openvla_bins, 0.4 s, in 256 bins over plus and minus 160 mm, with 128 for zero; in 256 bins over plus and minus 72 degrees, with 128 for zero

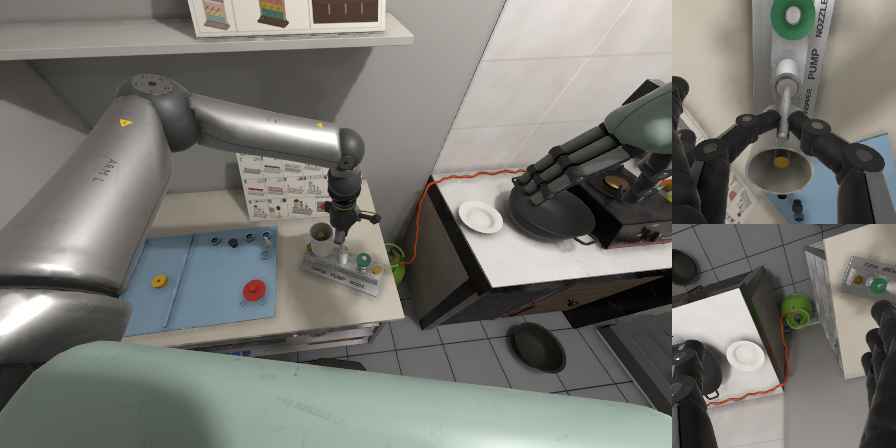R 376 -50 341, 0 60 80, -99 -8 6, 126, tips 0 -75 145, 23 74 147, 0 74 147, -23 74 147. L 23 35 677, 2 57 82, -37 77 -53, 4, tips 0 12 145, 23 -78 145, 0 -10 147, -23 -82 144. Base. Camera 1603, 0 -60 -80

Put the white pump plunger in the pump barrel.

128 128 128 128 128 128 255 128 128 128 128 128 128 128 128 128 128 128 128 128 143 149 128 128 128 0 128 128 128 128 128 128 128 128 128 128 128 128 128 128 128
